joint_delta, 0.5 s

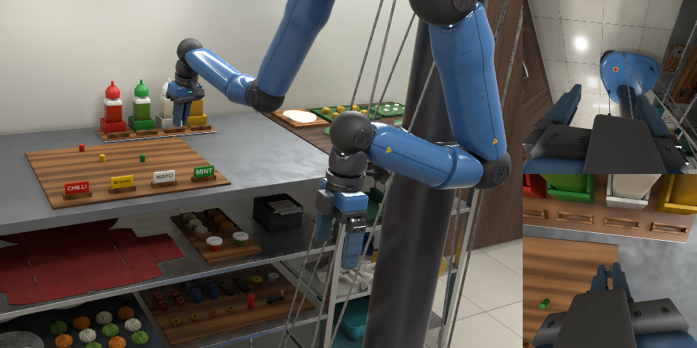R joints 68 18 87 0 -95 0, 268 -685 74, 7 -17 -98, -93 -37 0, 14. L joints 0 -33 145 0 -112 0, 222 216 114, 0 0 -100, 0 -100 0, 94. Torso joints 753. Base. Camera 779 1113 673, -37 -85 -38, -92 38 7

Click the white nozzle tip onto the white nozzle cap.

R517641498498359508487 B500500500
